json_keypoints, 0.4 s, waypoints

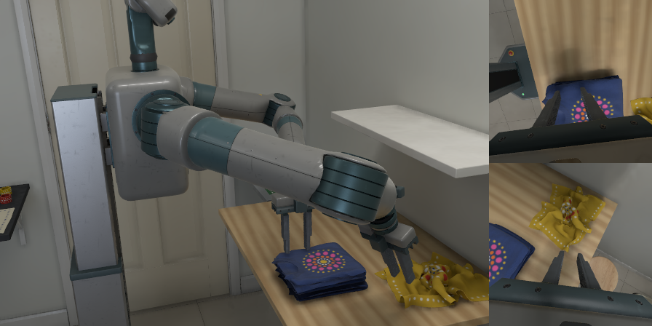R 599 -303 110, 40 14 -90, 37 -93 2, 33. L 429 -26 81, 0 0 -100, 100 1 0, 50. Base. Camera -21 -1296 764, 23 93 -30, 97 -25 -5
{"right": {"points": [551.1, -319.6, 218.6, 589.4, -278.1, 109.5, 609.3, -327.3, 110.6]}, "left": {"points": [428.9, -25.4, 201.1, 464.3, -25.4, 81.1, 393.9, -26.1, 81.0]}, "base": [0.0, 0.0, 0.000]}

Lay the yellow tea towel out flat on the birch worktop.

{"right": {"points": [551.1, -319.7, 218.8, 589.4, -278.1, 109.6, 609.2, -327.3, 110.7]}, "left": {"points": [429.9, -24.6, 207.9, 466.1, -25.0, 88.2, 395.7, -24.5, 87.6]}, "base": [0.0, 0.2, 0.000]}
